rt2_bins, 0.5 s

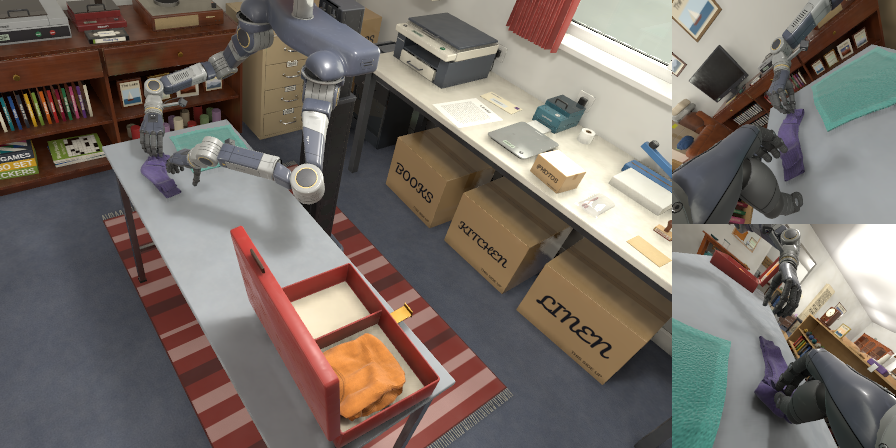R 464 -201 37, 15 36 -92, 37 85 39, 0, tips 16 42 123, 21 57 125, 4 57 124, -13 53 122, -27 55 110. L 448 33 97, 4 -17 -99, -25 95 -17, 59, tips 15 -10 124, 21 -84 125, 4 -84 125, -13 -85 122, -28 -87 109. Base. Camera 862 1267 1120, -49 -55 -68, -82 56 13

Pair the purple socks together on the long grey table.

0 134 137 137 84 147 138 255 128 128 128 128 128 128 128 127 128 128 128 128 128 128 128 128 128 128 128 128 128 97 128 128 128 128 128 128 128 128 128 128 128 128 128 128 128 128 128 128
